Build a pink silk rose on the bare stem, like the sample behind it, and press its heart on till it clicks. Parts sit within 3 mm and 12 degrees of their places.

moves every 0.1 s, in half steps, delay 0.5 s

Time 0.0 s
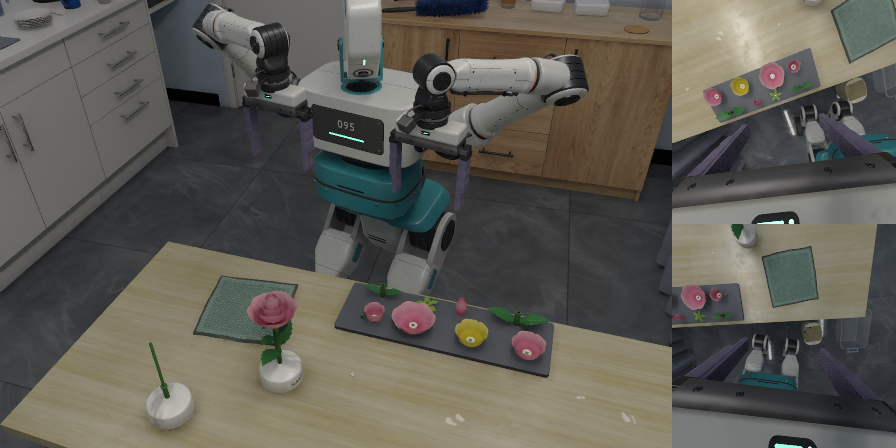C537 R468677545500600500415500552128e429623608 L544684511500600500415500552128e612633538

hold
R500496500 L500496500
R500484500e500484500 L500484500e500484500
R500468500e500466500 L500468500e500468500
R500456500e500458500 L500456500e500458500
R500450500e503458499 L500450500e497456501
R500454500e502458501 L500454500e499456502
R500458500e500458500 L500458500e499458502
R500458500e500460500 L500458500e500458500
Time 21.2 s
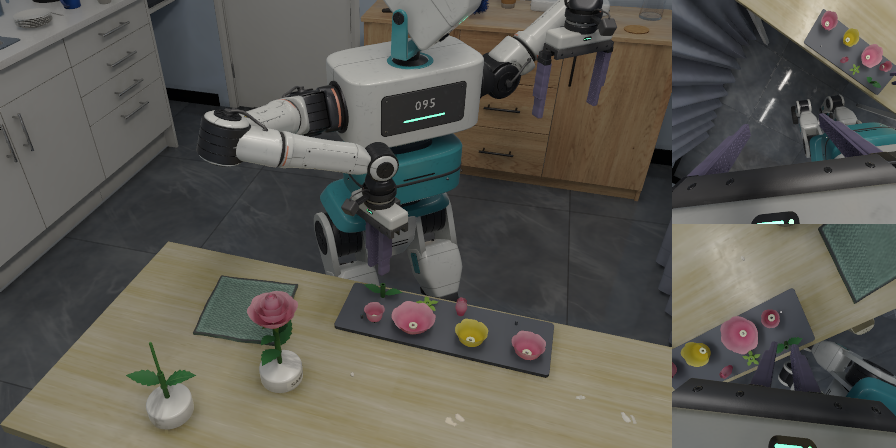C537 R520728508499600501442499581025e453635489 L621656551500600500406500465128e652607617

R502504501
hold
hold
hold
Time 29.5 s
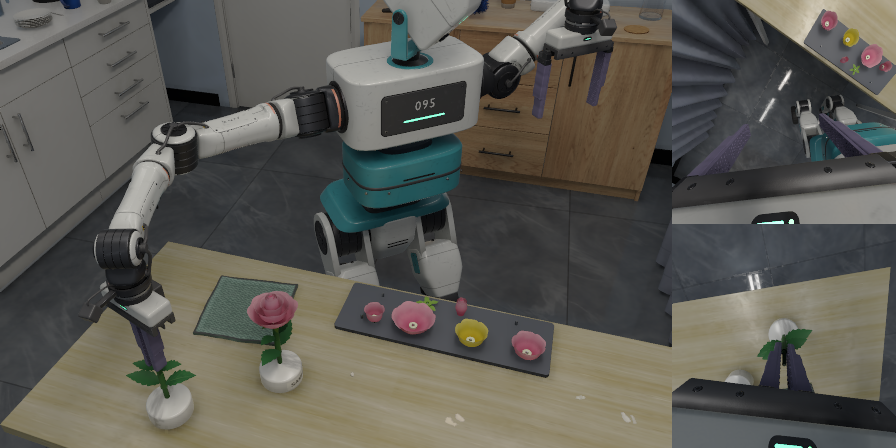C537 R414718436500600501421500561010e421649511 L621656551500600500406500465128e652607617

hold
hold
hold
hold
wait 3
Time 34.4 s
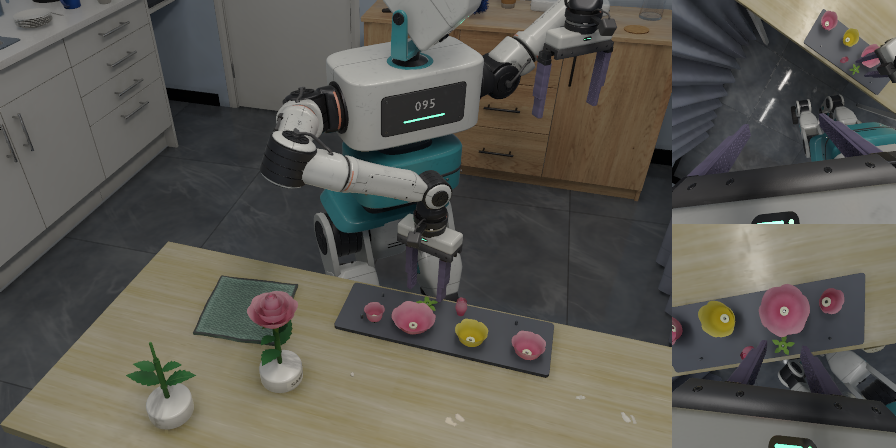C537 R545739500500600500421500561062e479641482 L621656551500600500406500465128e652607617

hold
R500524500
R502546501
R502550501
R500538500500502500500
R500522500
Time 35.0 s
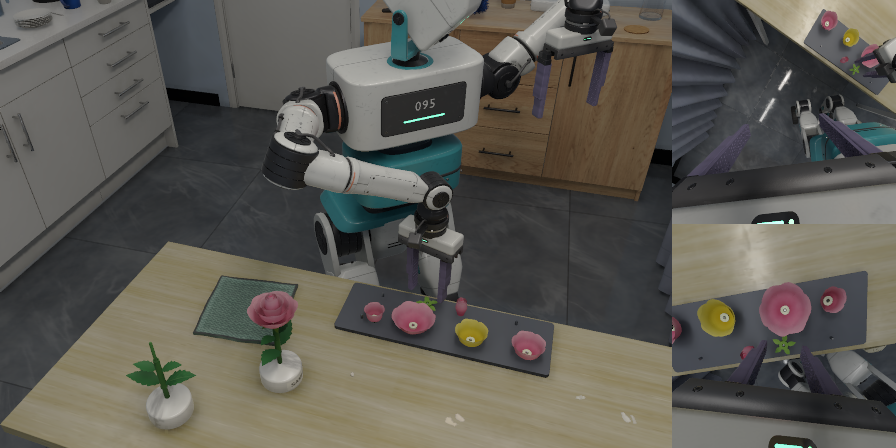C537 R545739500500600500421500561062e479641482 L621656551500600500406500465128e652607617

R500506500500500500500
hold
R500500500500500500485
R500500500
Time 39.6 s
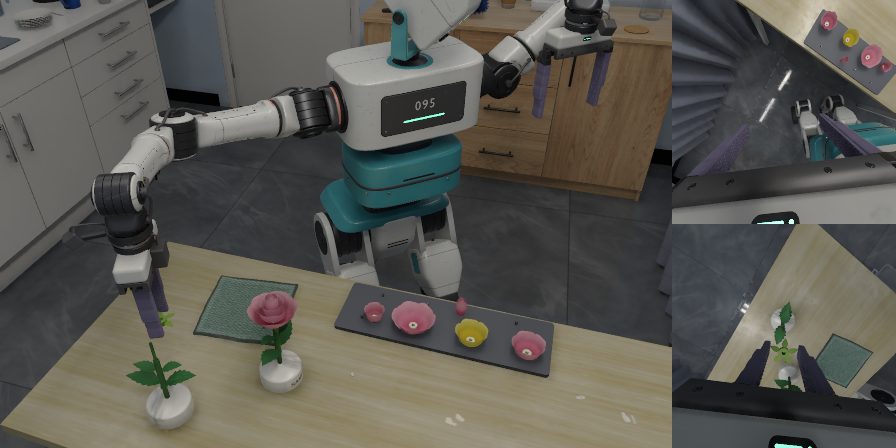C537 R417696438500600501493499600050e422642511 L621656551500600500406500465128e652607617

hold
hold
hold
hold
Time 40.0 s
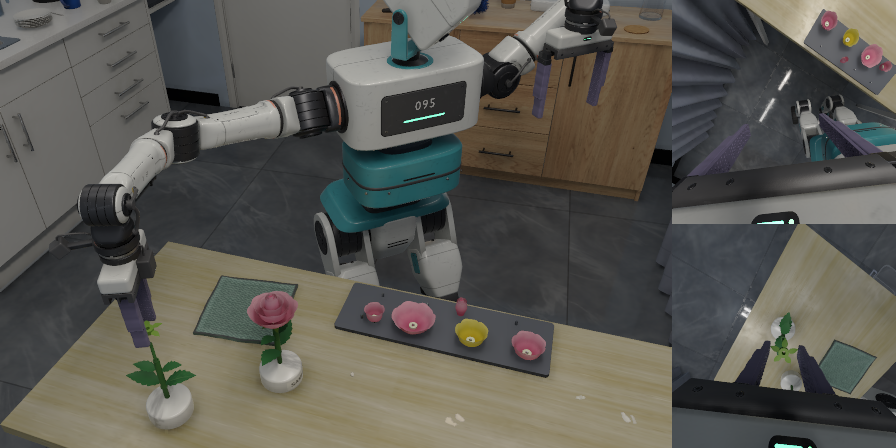C537 R413698437499600501495499600050e423643510 L621656551500600500406500465128e652607617

hold
R501516498499500497500
R501532498
R500534500
R500530500
R500538500
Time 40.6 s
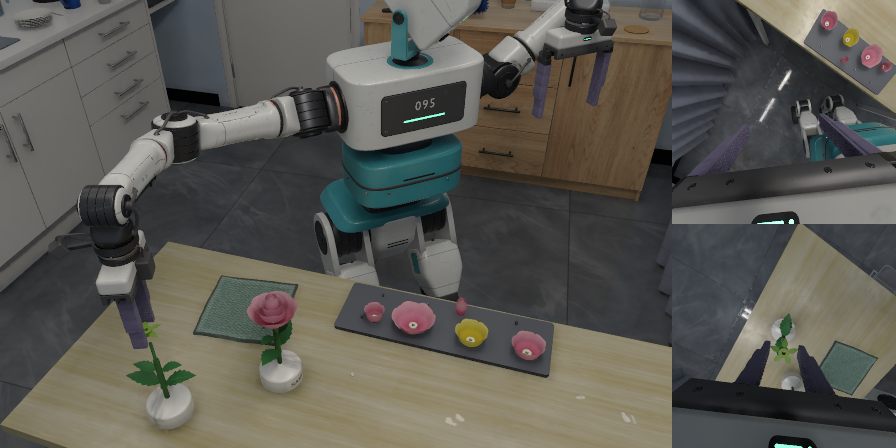C537 R413698437499600500495500600050e422643510 L621656551500600500406500465128e652607617

R500548500
R500544500
R500532500
R500518500
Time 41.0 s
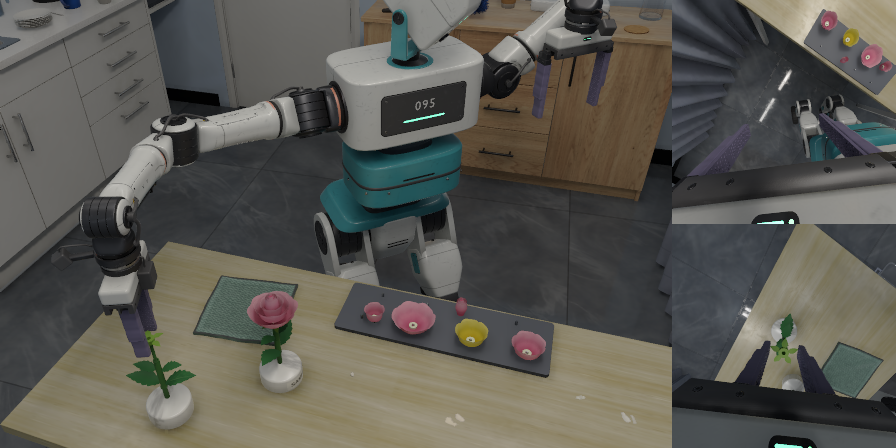C537 R413706436500600500495500600050e421645511 L621656551500600500406500465128e652607617

hold
hold
R500500500500498500510
hold
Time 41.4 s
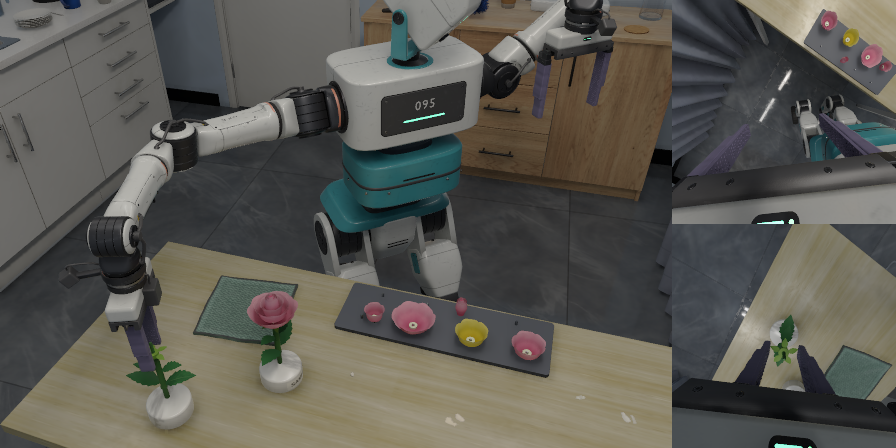C537 R413714436500600500495500600050e421648511 L621656551500600500406500465128e652607617

R500500500500500500500
hold
hold
hold
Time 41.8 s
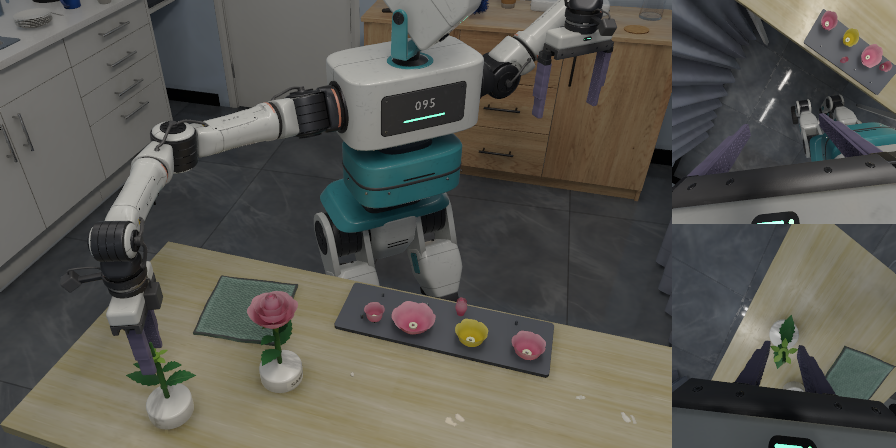C537 R413714436500600500494500600050e421648511 L621656551500600500406500465128e652607617

hold
hold
R500472500
R502442501
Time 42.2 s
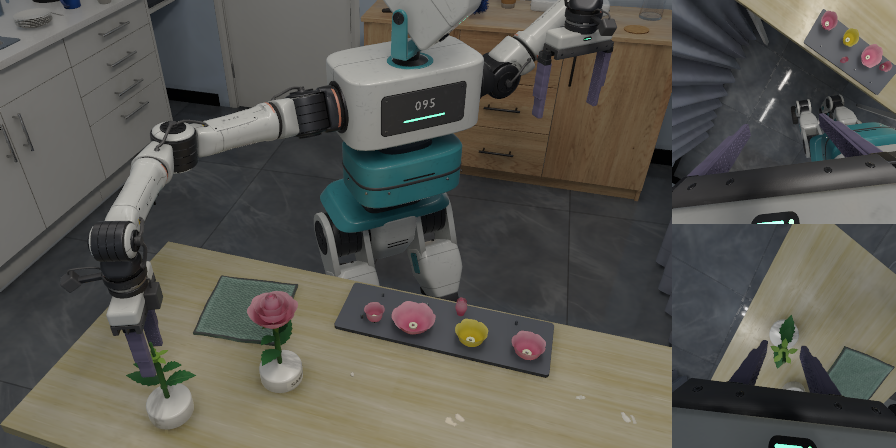C537 R413714436500600500494500600060e421648511 L621656551500600500406500465128e652607617

R506420500500498500500
R516414504e510464497
R548428509500494500500e503470503
R580450515500488500500e496488505
R596470519502486501500e497494507
R599482521503486499540e500494504
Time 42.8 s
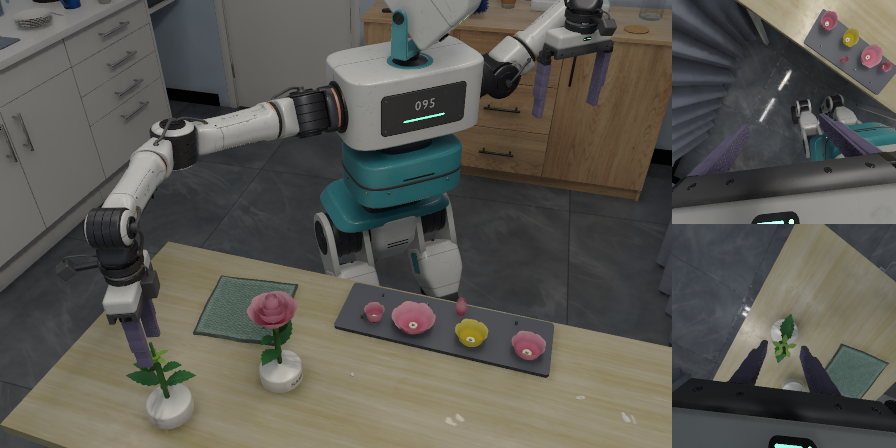C537 R414704436500600500493500600060e421645511 L621656551500600500406500465128e652607617

R602490524501488498540
R603494527501488498540
R602500531501486498540
R602506531501486498540
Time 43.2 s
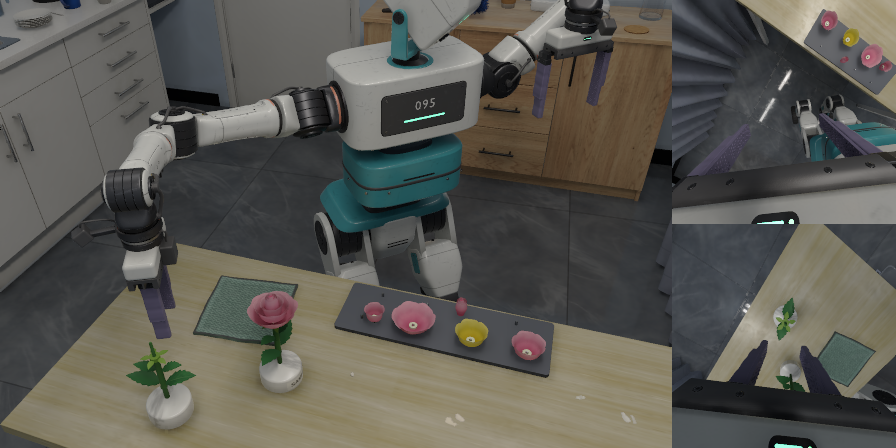C537 R429691439500600500486500599060e421641512 L621656551500600500406500465128e652607617

R601510533501488498528
R599512534501488498500
R598516535501486498500e517484485
R598520535501486498500
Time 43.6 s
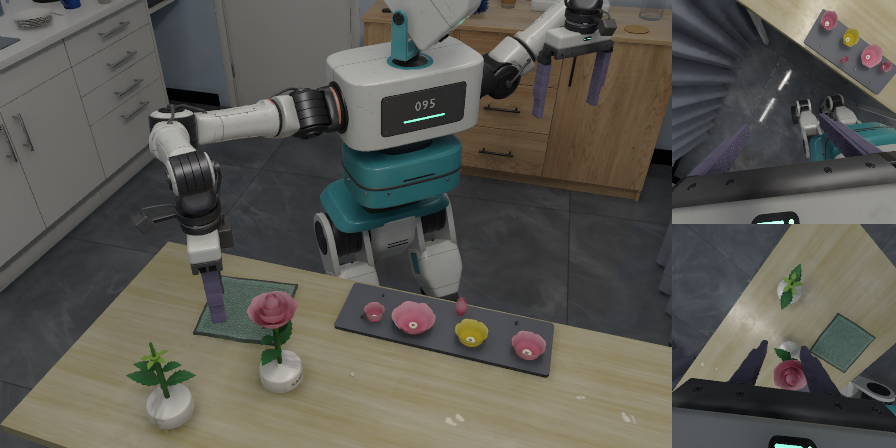C537 R451690445500600500476500597077e422640512 L621656551500600500406500465128e652607617

R594524538501486498500
R594530540501486498500
R591534541501488498500
R589536542501488498500e537486472
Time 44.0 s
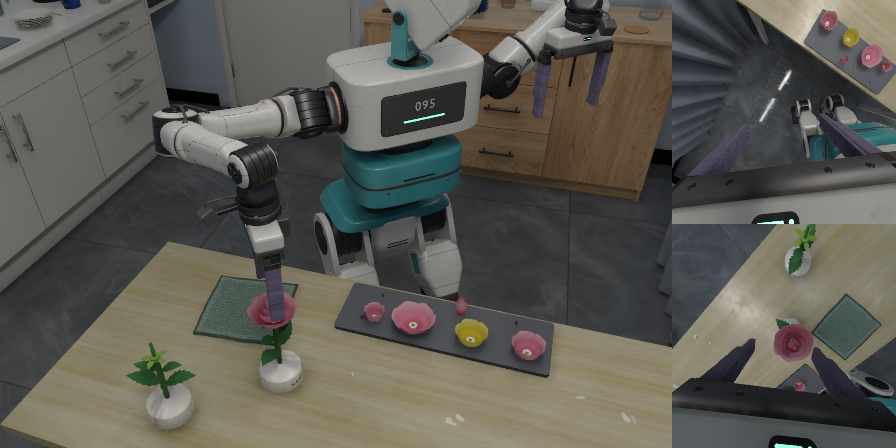C537 R473692452500600500467500594105e425638509 L621656551500600500406500465128e652607617

R586542544501486498500e542486472
R584546543501486498500e545492469
R580550543501488498500e550498466
R578554542501488498500e555500466
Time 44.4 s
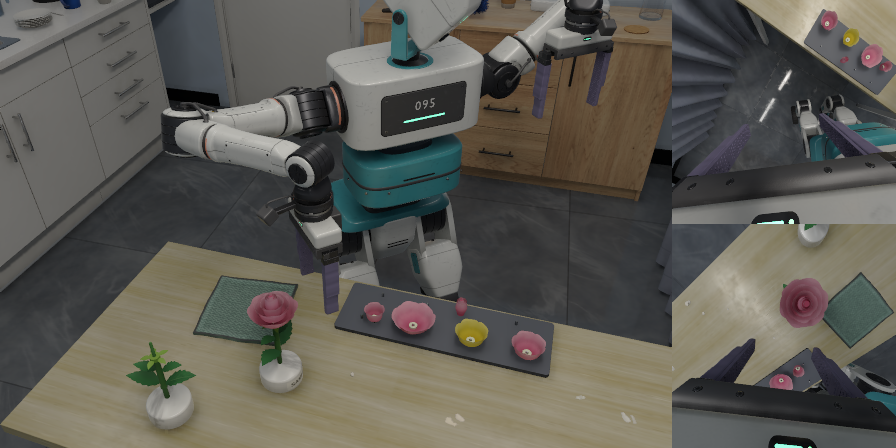C537 R494699461500600500458500591105e431636503 L621656551500600500406500465128e652607617

R573560543501486498500
R570564541501486498500
R564566539501488498500
R554564537501488498500
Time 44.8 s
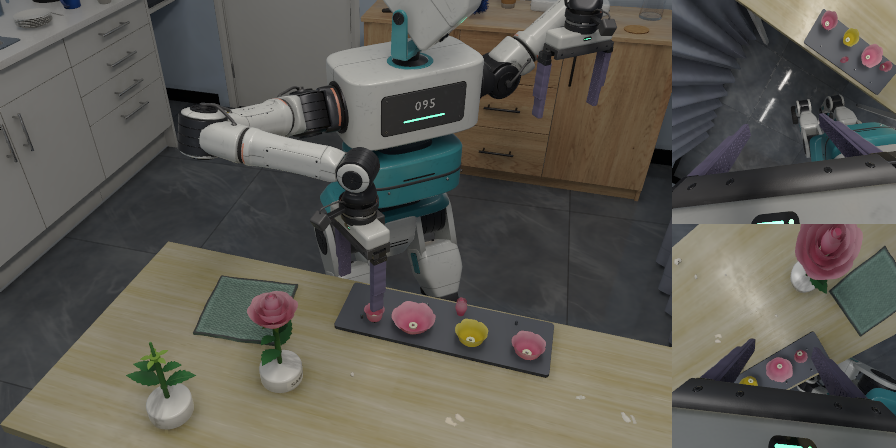C537 R512709471500600500449500586105e442633496 L621656551500600500406500465128e652607617

R541552527501490498500
R527538518
R517526511498496499500
R513520510
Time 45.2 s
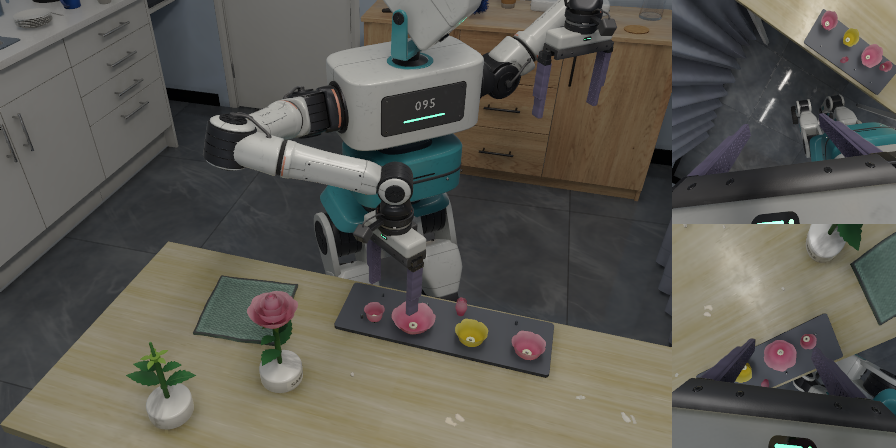C537 R529725481500600501440499580105e456636488 L621656551500600500406500465128e652607617

R510516506500498500500e512500496
R509514506501498498500
R507508503
R501504503
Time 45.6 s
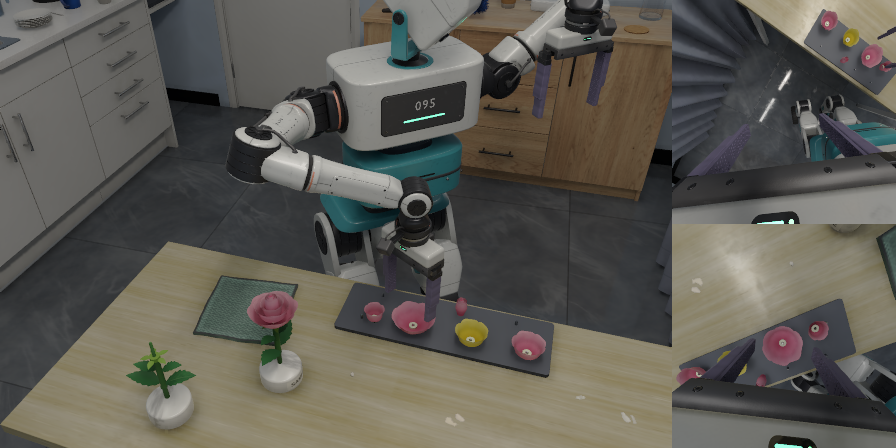C537 R535732484500600500436500577105e464640485 L621656551500600500406500465128e652607617

hold
hold
hold
hold
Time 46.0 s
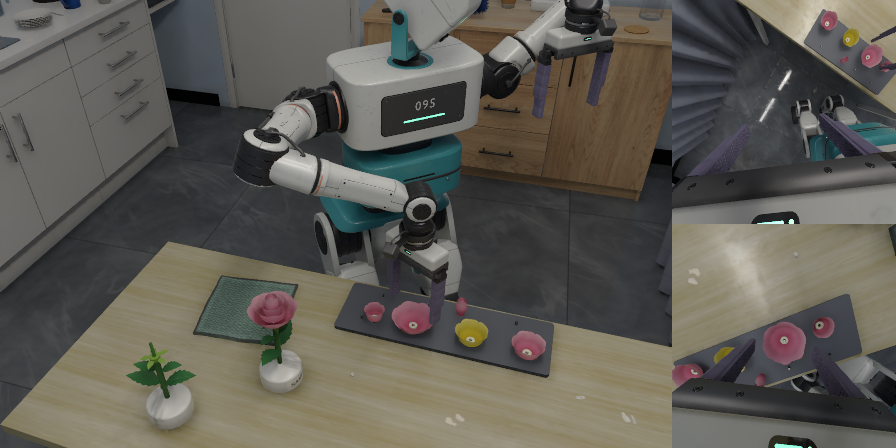C537 R537735486501600500435500576105e466640484 L621656551500600500406500465128e652607617

hold
R501520498499500502500
R499538497
R500542500
R500532500
R500518500
R500506500
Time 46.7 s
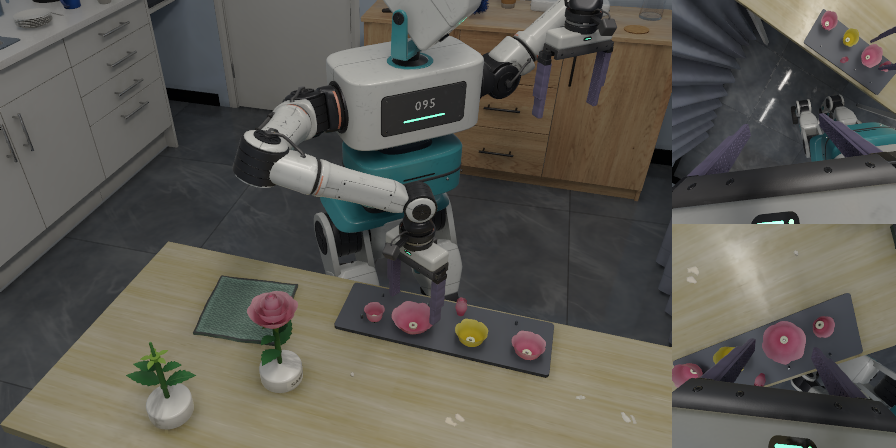C537 R537735486501600500435500576105e467641484 L621656551500600500406500465128e652607617

hold
R500500500500500500480
hold
hold
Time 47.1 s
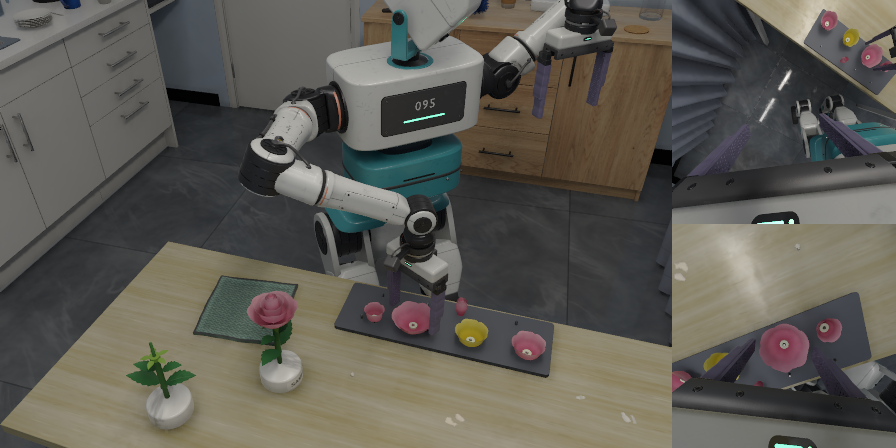C537 R536743486500600500435500576105e468645483 L621656551500600500406500465128e652607617

hold
hold
hold
R500480500
R500456500500498500500
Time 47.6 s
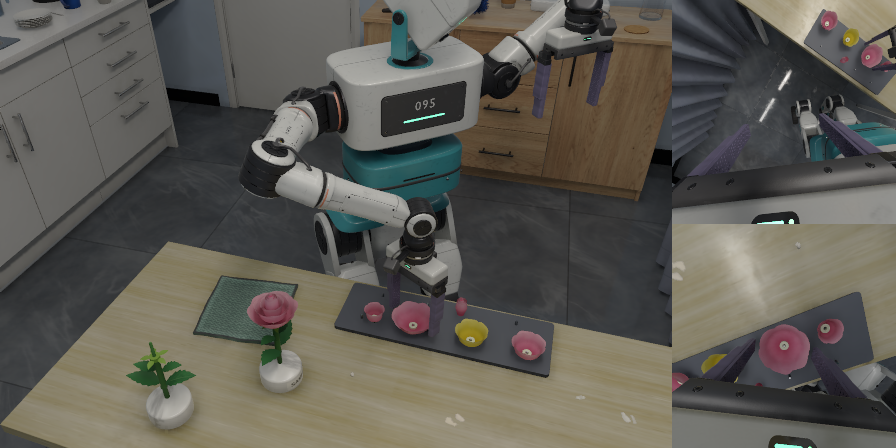C537 R537744485500600500435500576092e468645483 L621656551500600500406500465128e652607617

R496432498
R491416494501496503500e481454514
R483404489501496503500
R476400484500496500500
R464402477500496500500
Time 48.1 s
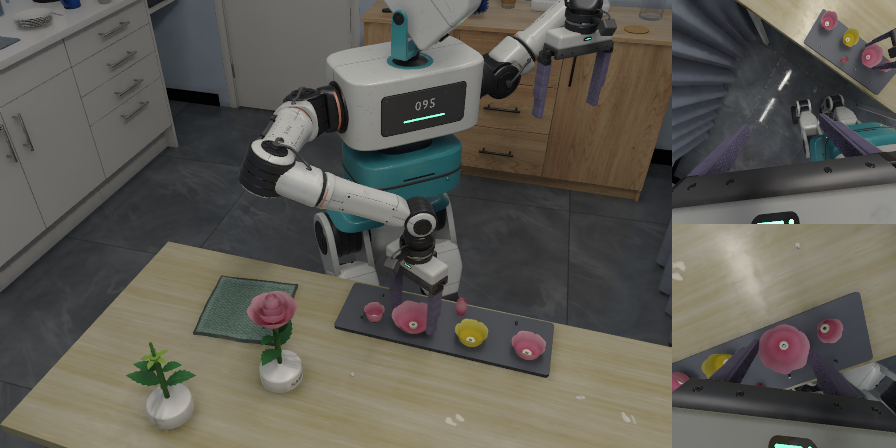C537 R537741485500600500435500576091e467643483 L621656551500600500406500465128e652607617

R454408470502496501500
R445416465501496503500
R437424459499496502500e449482529
R429434456499496502500e449488531
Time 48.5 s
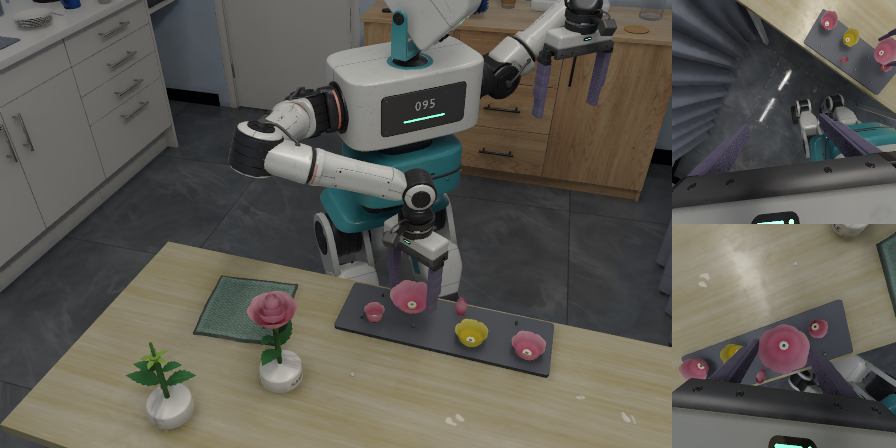C537 R534722484500600500433500574091e460633487 L621656551500600500406500465128e652607617

R421442455499496502500e449500529
R416452453499496502500e452508528
R414460452500496500500e455510527
R409468452499496502500e459512527
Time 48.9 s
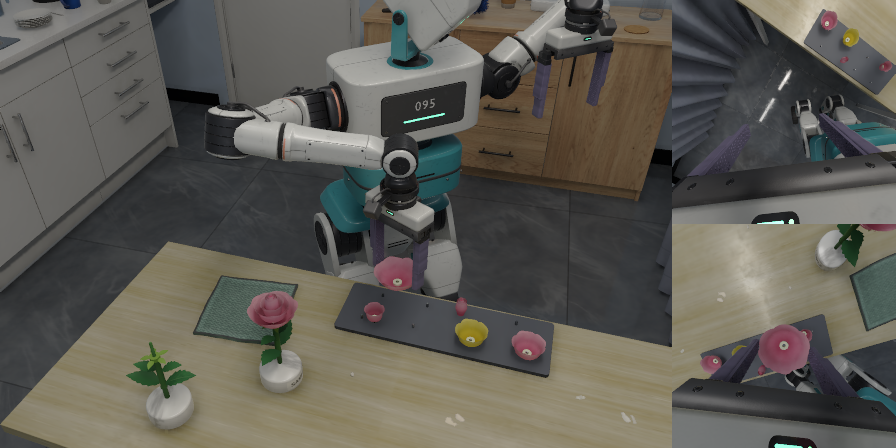C537 R523702477500600500430500572091e448629494 L621656551500600500406500465128e652607617

R405474453499496502500e462514525
R404482455499496502500
R401486456499496502500
R401492457499496502500
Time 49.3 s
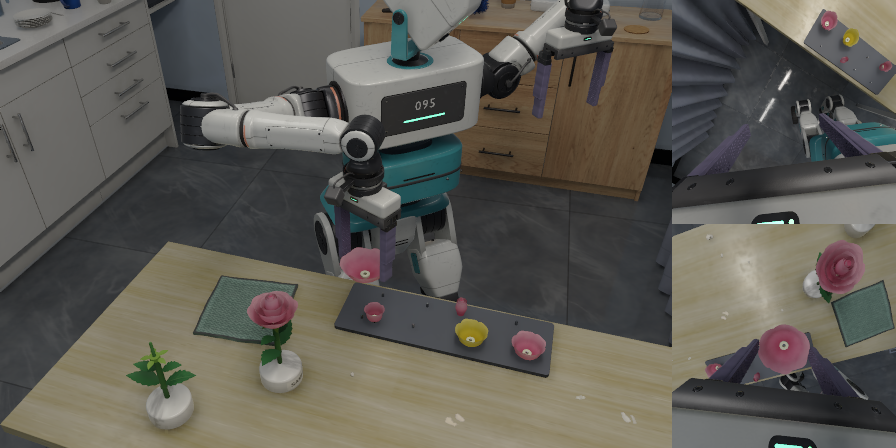C537 R506690467500600500428500570091e437631500 L621656551500600500406500465128e652607617

R400496459499496502500
R399502461499496502500
R398506463499496502500e482510517
R397510467499496502500
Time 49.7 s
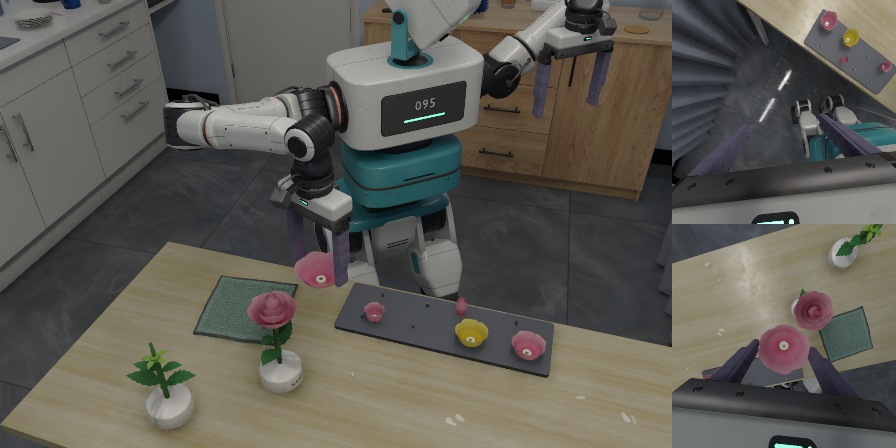C537 R485684457500600500426500567091e429635506 L621656551500600500406500465128e652607617

R397512467499496502500
R396516469499496502500
R397518471499496502500
R400520475497496503500
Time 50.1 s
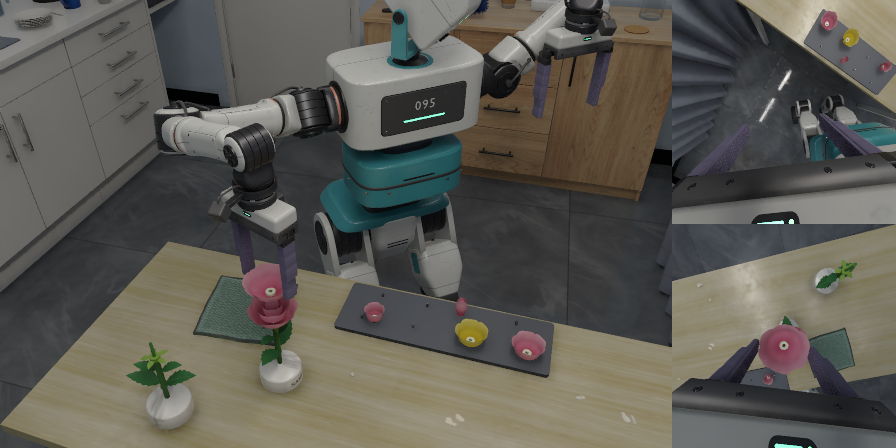C537 R462684448501600501424500565091e424638510 L621656551500600500406500465128e652607617

R408522478497496503500
R425520482499496502500
R447514487
R465510490
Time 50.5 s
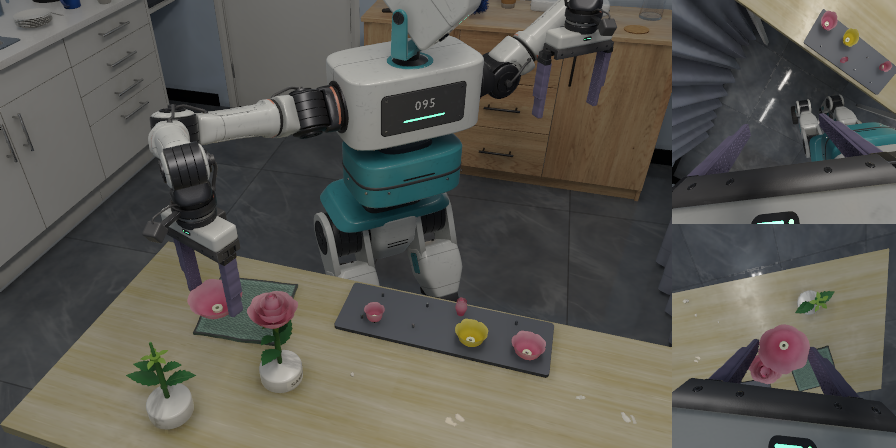C537 R439687442501600501422500562091e422641511 L621656551500600500406500465128e652607617

R476506495
R480506496499498502500
R483506495
R489504495
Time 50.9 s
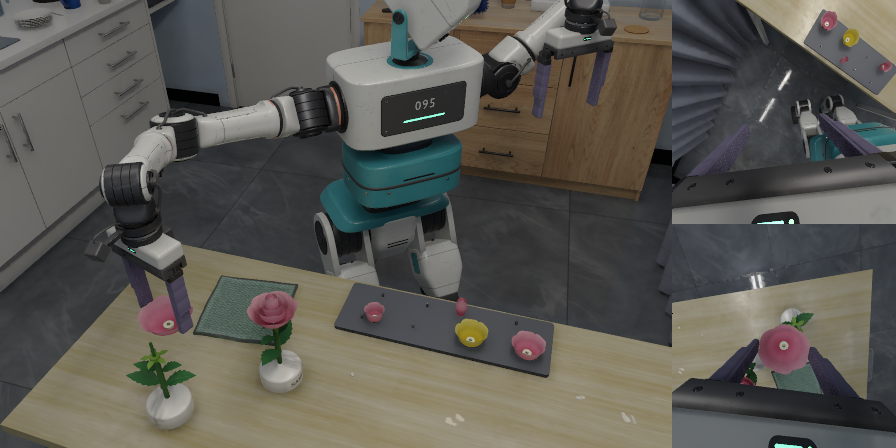C537 R420691438500600501420500560091e423642510 L621656551500600500406500465128e652607617

hold
hold
hold
hold
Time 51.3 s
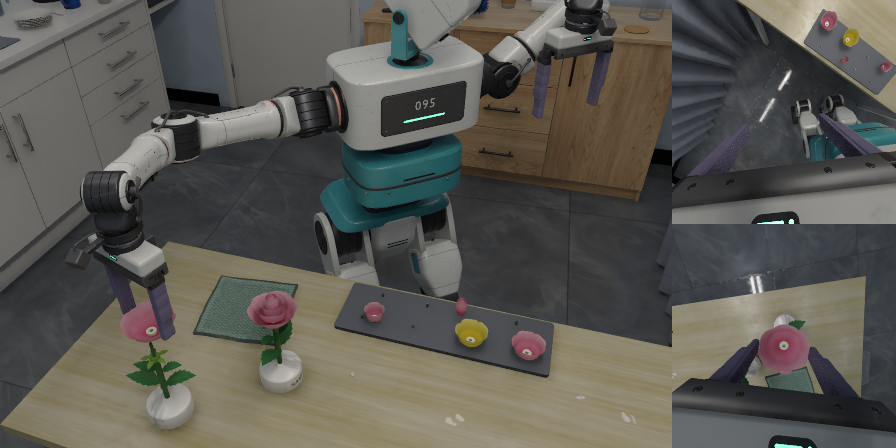C537 R415693437500600500419499559091e423642509 L621656551500600500406500465128e652607617

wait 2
R499514502
R499526502501502498500
R500528500
R500524500
R500530500e494502509
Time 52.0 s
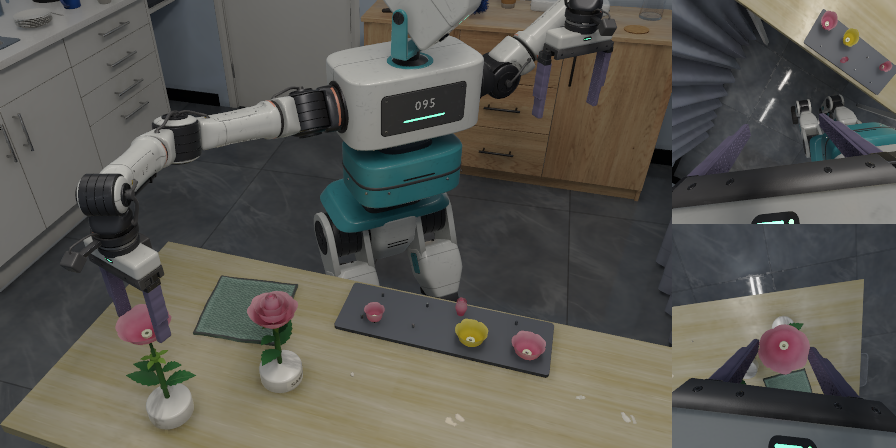C537 R414693436499600500419499559091e423642509 L621656551500600500406500465128e652607617

R500536500
R500532500498500499500
R500526500
R500512500
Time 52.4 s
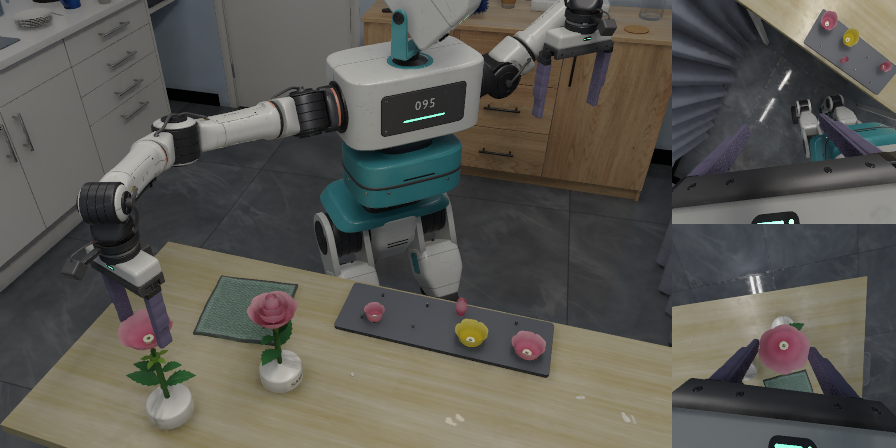C537 R414698436500600500420500560091e422644510 L621656551500600500406500465128e652607617

hold
hold
R500500500500500500510
hold
